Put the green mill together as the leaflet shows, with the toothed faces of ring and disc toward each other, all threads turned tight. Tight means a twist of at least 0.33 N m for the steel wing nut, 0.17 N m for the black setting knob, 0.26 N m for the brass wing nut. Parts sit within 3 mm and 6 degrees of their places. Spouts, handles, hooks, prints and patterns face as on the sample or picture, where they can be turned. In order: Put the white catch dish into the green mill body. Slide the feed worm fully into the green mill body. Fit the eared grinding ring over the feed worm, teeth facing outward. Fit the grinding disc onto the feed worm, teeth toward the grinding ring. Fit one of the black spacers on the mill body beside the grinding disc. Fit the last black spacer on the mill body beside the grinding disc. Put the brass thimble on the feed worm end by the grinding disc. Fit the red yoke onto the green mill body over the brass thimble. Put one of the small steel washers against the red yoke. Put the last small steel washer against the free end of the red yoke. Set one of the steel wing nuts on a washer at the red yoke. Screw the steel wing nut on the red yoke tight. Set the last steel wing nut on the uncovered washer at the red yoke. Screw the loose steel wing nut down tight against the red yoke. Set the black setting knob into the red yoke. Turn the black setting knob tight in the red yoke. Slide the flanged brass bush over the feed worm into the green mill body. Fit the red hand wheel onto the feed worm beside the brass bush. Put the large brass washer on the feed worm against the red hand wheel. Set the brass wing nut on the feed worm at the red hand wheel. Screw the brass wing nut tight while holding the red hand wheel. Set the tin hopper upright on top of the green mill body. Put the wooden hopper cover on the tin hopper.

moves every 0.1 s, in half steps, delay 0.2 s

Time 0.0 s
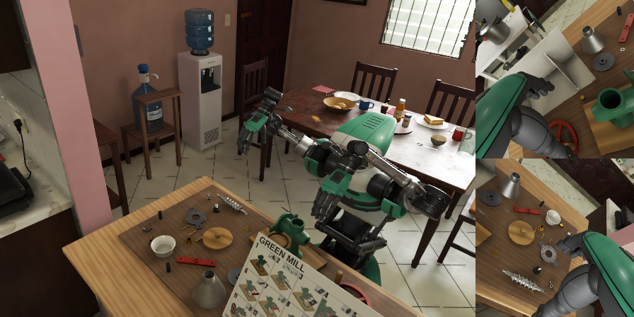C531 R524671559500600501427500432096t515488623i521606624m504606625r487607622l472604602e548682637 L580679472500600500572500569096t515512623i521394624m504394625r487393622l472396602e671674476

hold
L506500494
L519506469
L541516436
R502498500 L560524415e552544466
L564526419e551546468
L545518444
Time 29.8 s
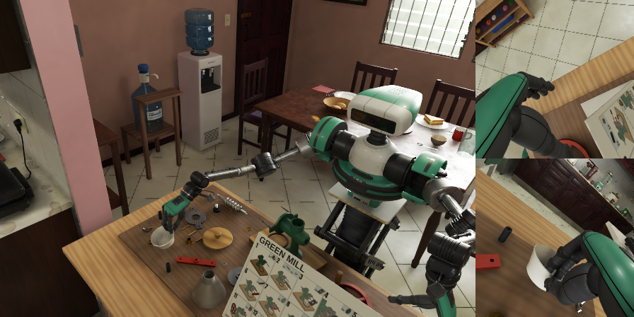C531 R444731493479596480431471434000t514536624i523552625m504549625r490543556l478542551e537702571 L611683372459587528432451554096t515512623i521394624m504394625r487393622l472396602e670660427

R533494522496486502500
R552494540494476502500
R566492549494468502500e516520593
R577492554492464502500
R579490556492462500500
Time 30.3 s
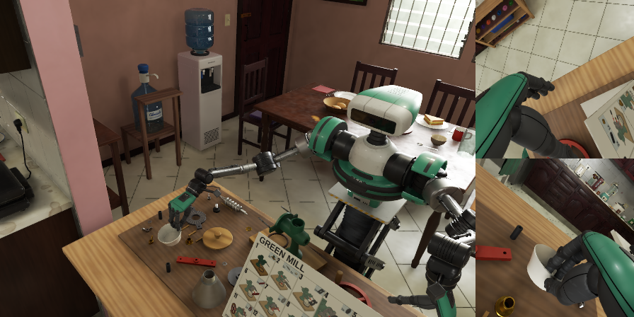C531 R454730500481595474442468425000t514536624i523552625m504549625r490543556l478542551e539707585 L611683372459587528432451554096t515512623i521394624m504394625r487393622l472396602e670660427

R581490556492462500500
R579490556490462500500
R579492556490462500500
R579492556492462500500
R579492556492462500500m501491494
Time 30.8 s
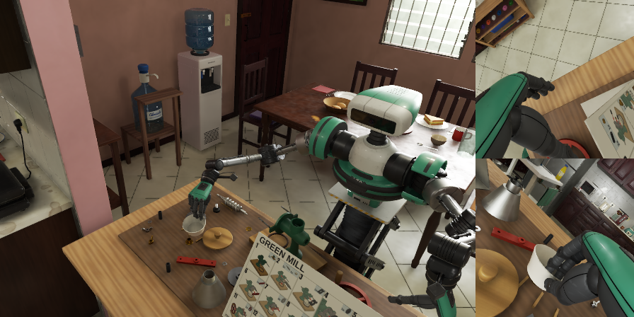C531 R476727516490592461471460413000t514536624i523552625m504549625r490543556l478542551e547709607 L611683372459587528432451554096t515512623i521394624m504394625r487393622l472396602e670660427

R579492556492462500500
R579492558490460500500
R579492558490460500500
R579492556492462500500
R579492556492462500500
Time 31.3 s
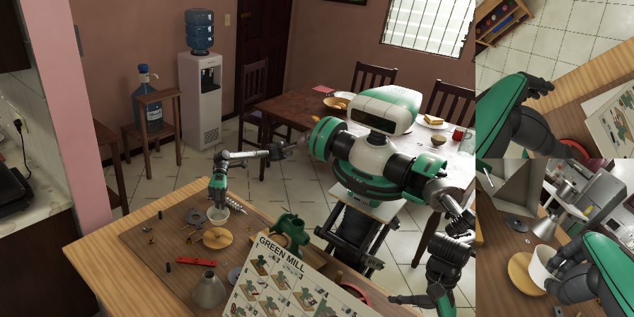C531 R494726529501589454499454411000t514536624i523552625m503548624r490543556l478542551e558712618 L611683372459587528432451554096t515512623i521394624m504394625r487393622l472396602e670660427

R579492556492462500500
R579496552492462500500
R584508532492464500500
R584520508494468498500
R573534473496478498500e524516501
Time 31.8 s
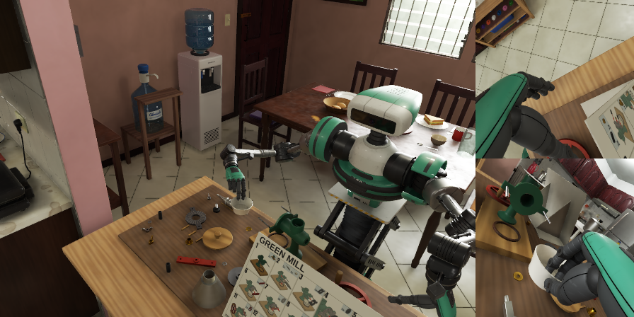C531 R515725541515586450527448419000t514536624i523552625m503548624r490543556l478542551e568716623 L611683372459587528432451554096t515512623i521394624m504394625r487393622l472396602e670660427

R556542445
R537540442
R524528457
R513514479t500514495i498492496m502490494
R506504494
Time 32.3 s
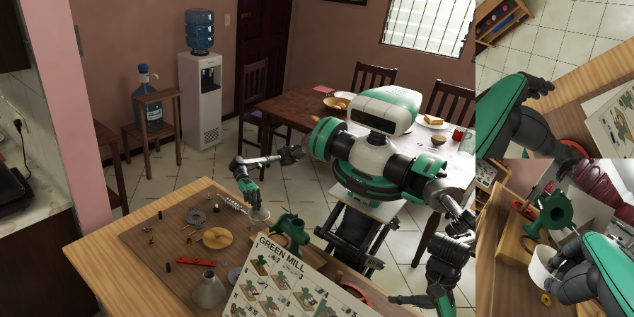C531 R529734531520585451535447422000t514536624i523552625m503548624r490543556l478542551e573720621 L611683372459587528432451554096t515512623i521394624m504394625r487393622l472396602e670660427

Ri498492497m501491495
Rm499493496
R502498498
R511498483502498500500m500491495
R524498467504498502500
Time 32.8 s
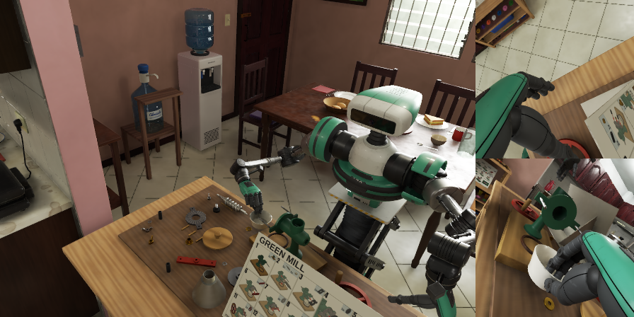C531 R530735529520585451534447423000t514536624i522551625m506549625r490543556l478542551e573721621 L611683372459587528432451554096t515512623i521394624m504394625r487393622l472396602e670660427

R540498446504498502500
R551500432504500502500m501490494
R551500432
R545498440
R536502450
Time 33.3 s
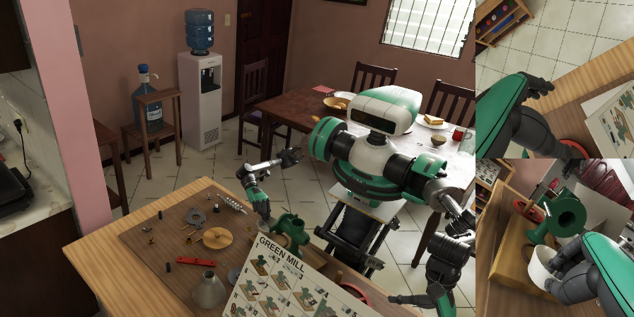C531 R539735516519587454536450421000t514536624i522551625m504549625r490543556l478542551e571722618 L611683372459587528432451554096t515512623i521394624m504394625r487393622l472396602e670660427

R528508461
R517512477
R508514492
R502510500
hold
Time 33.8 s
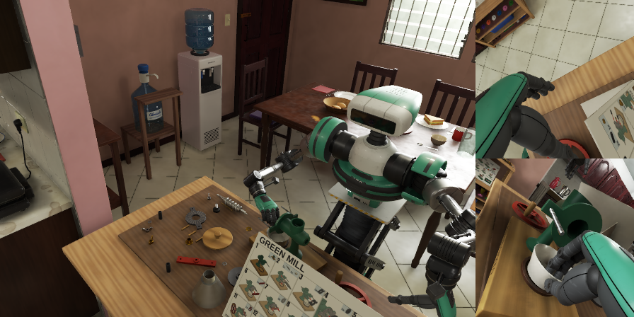C531 R546737508519587454536450421000t514536624i522551625m505549625r490543556l478542551e571724615 L611683372459587528432451554096t515512623i521394624m504394625r487393622l472396602e670660427

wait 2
R500500500t500507498i500497498m500495497
Rt500501500i500500501m500499500
Rt500499500i500501500m500501500
Rt500499500i499501500m500502500
Rt500498499i500502499m500502499
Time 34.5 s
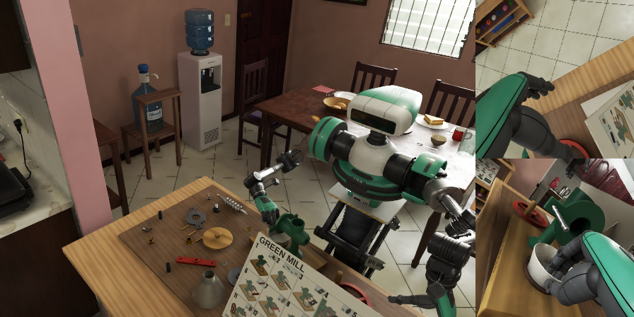C531 R546738508519586454536450421002t514534624i523552626m505550625r490543556l478542551e571725615 L611683372459587528432451554096t515512623i521394624m504394625r487393622l472396602e670660427

Rt500498500i500503500m500503500
Rt500491500i500511500m500513500r500498504l500499503
Rt501493501i501512501m501513501
Rt501496500m501510500r500498507l501498506
Rt501501500r500500504l501499503
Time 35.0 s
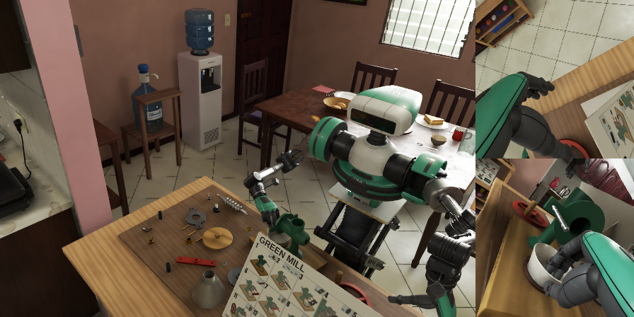C531 R546738508519586454536450421020t514527624i522561625m505561625r490542559l478541553e571725615 L611683372459587528432451554096t515512623i521394624m504394625r487393622l472396602e670660427

Rm501502500r500500504l500500503
Rl500500502
Rr500500502
Rr500500502
Rl501500501
Rr500499501
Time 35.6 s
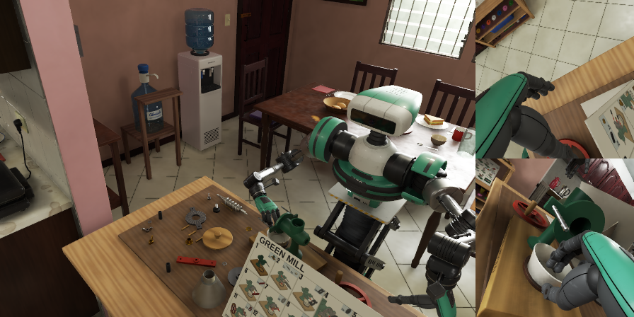C531 R546738508519586454536450421023t515528624i523565626m506566625r490540566l479540559e571725615 L611683372459587528432451554096t515512623i521394624m504394625r487393622l472396602e670660427

hold
Rl500499501
Li501500500r500508501l500501501
Li502500500m501500500r500538496l502520507
Li502500500m502500500r502563471l505552498
Lr502553450l507562471
Lr502526452l505541452
Lr501504473
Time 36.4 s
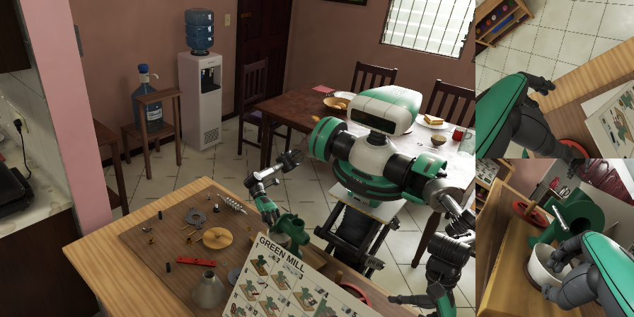C531 R546738508519586454536450421023t515528624i523565626m506566625r490540566l478539559e571725615 L611683372459587528432451554096t515512623i523394624m506394625r489456594l477448599e670660427

Ll500500483
hold
R498490502 L502490502t500495501i501509501m500506500r500500499l500499498
R496474506 L506476506t500489501i501514501m500511500e508478502
R491466514 L510454510t500489501i500514500m500512500e514456505
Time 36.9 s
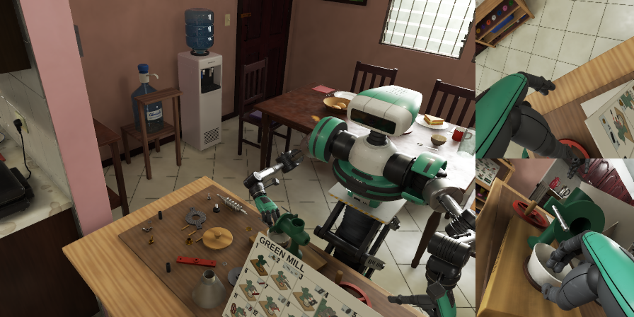C531 R546737508519586454536450421023t515528624i523565626m506566625r490540566l478539559e571724615 L611682372459587528432451554096t515511623i523397625m506395625r490460567l478461561e670660427

R481468527e494492504 L515434515t500487500i500511500m500512500e516442509
R470474545e493480520 L517420517t500488500i500512500m500512500l501500500e513434515
R457476564e497476526 L517418519t500488500i500511500m500512500e509430520
R461462568 L517428517t500489500i500505500m500511500e505436520
R481434557 L513442513t500496500i500504500m500505500e503450520
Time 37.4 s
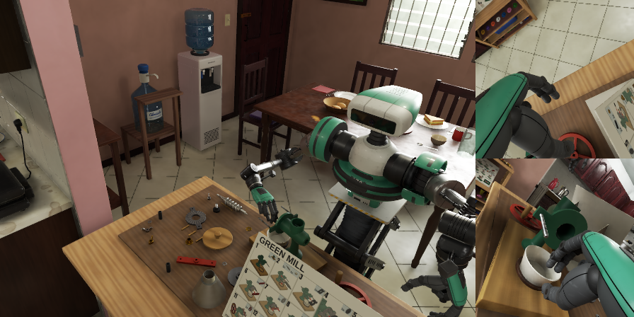C531 R539730517519586454536450421023t515528624i523565626m506566625r490540566l478539559e570721619 L615666376459587528432451554059t515492624i524419625m506415625r490460566l479461560e673646430

R502414540502498500500 L508464506t500497500i500502500m500504500e499472514
R513404527 L504484502t500498500e498486506
R517414517 Lt501486498i499507499m500508498r500500498l500500498
R515434511 Lt500498500i500501500m500501500r500500499l500500499
R510460508 L500500500i500499500
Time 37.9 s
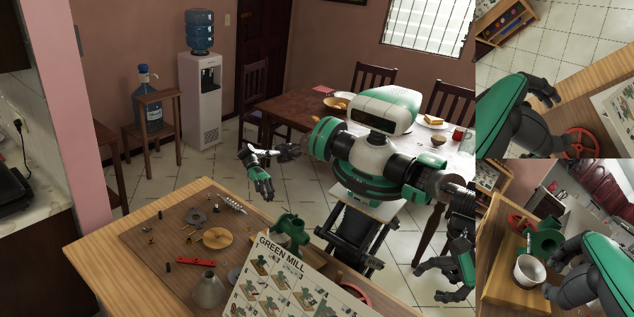C531 R539709527519587454536450421023t515528624i523565626m506566625r490540566l478539559e568716623 L617657377459587528432451554043t515482624i524424625m506424625r490460566l479461560e674638433

R504482504 Lr500500501l500500501
Li500498500
hold
R500500500
B495500500
B483500500
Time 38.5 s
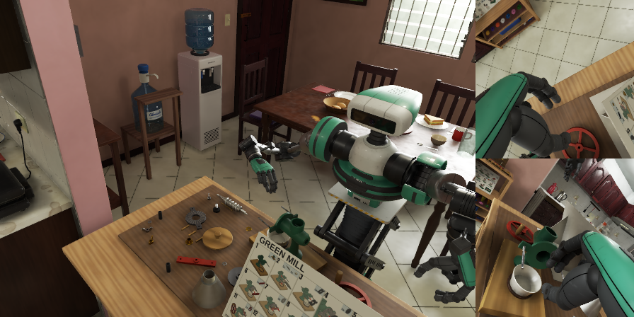C531 R540704528520587454536450421023t515528624i523565626m506566625r490540566l478539559e566715623 L617658377459587528432451554045t515483624i523423625m506423625r490460566l478461560e673638433

B469500500
B461499500
B463499500
B476500500
B491500498
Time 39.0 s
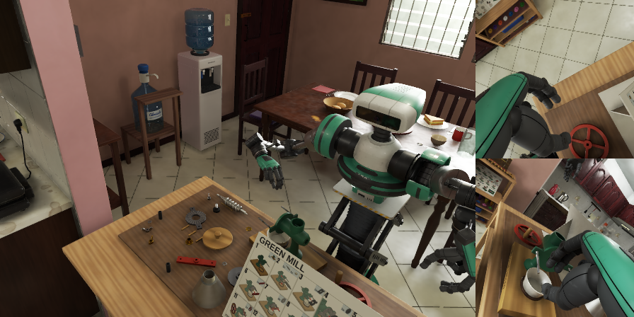C531 R551704539520586454536450422023t515528624i523565626m506566625r490540566l478539559e576715633 L628657389459587528432451554046t515483624i523423625m506423625r490460566l478461560e683638444

B500500490
B501500478
B500500465
B497499454
B496498444
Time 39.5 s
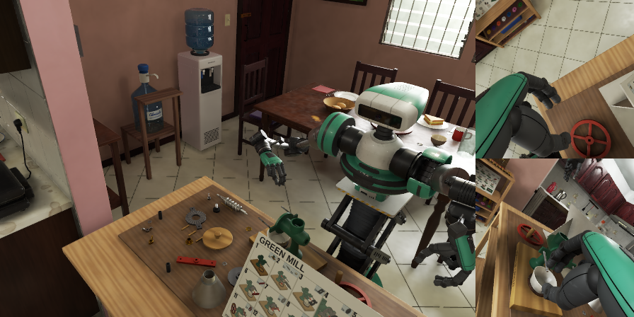C531 R550704548517587453530450419023t515528624i523565626m506566625r490540566l478539559e582715639 L616658392462587531436451559046t515483624i523423625m506423625r490460566l478461560e679638444

B495498436
B496499429
B496499424
B496499420
B496498418
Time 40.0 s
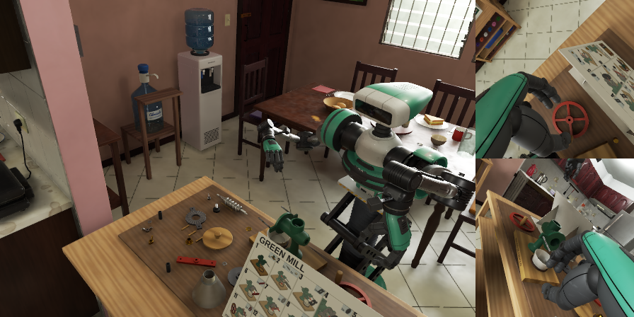C531 R552704574506587450512450414023t515528624i523565626m506566625r490540566l478539559e605715657 L582658407469587539450451571046t515483624i523423625m506423625r490460566l478461560e652638445

B496498418
B496498421
B495499425
B496499431
B497499438
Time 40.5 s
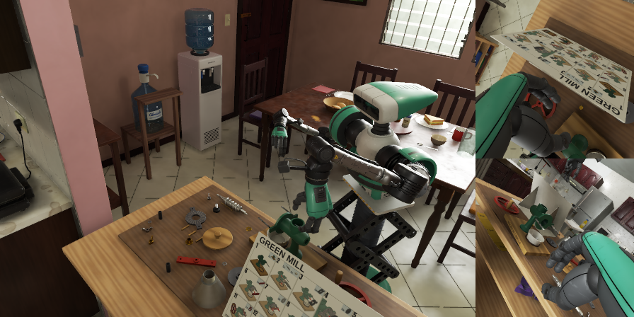C531 R563704609490586451485450415023t515528624i523565626m506566625r490540566l478539559e636715671 L540658441483587546475451583046t515483624i523423625m506423625r490460566l478461560e621638454

B497499447
B497499457
B498499468
B499500480
hold
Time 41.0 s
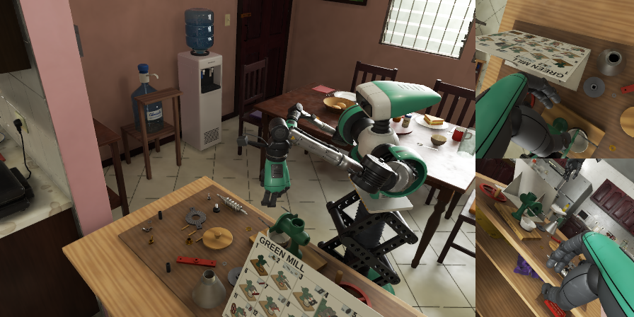C531 R574704625482586453471450418023t515528624i523565626m506566625r490540566l478539559e657715675 L524657463490587548489451586046t515483624i523423625m506423625r490460566l478461560e604638464

hold
hold
hold
hold
L497516522496506500500
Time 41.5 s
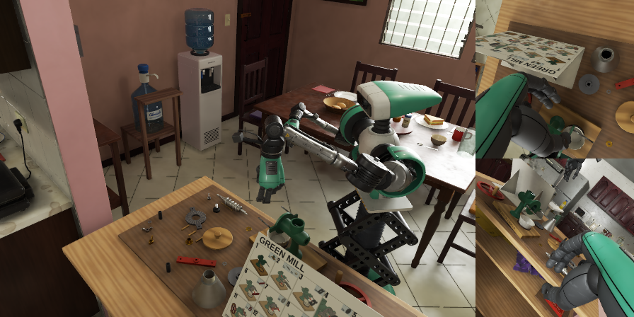C531 R574704625482587453471450419023t515528624i523565626m506566625r490540566l478539559e659715675 L523658464490587548489451586046t515483624i523423625m506423625r490460566l478461560e603638464

L494534542492512502500
L489552563490518502500
L487560575488522505500
L486568585486524505500
L486568587486524505500e486514507
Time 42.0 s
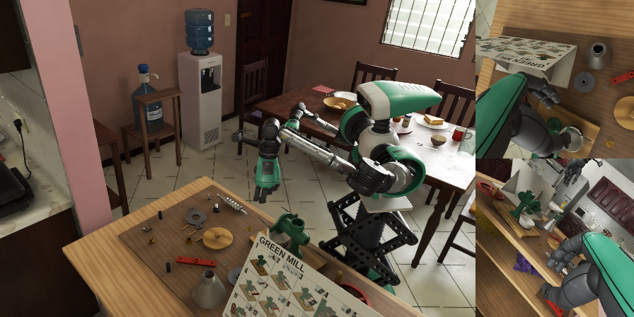C531 R574704625482587453471450418023t515528624i523565626m506566625r490540566l478539559e659715675 L521667476494590543501457590046t515483624i523423625m506423625r490460566l478461560e603642462

L486568587488526503500e483510515
L486570587486526503500
L486570587486524505500
L484570587486524505500
L486570587488526505500
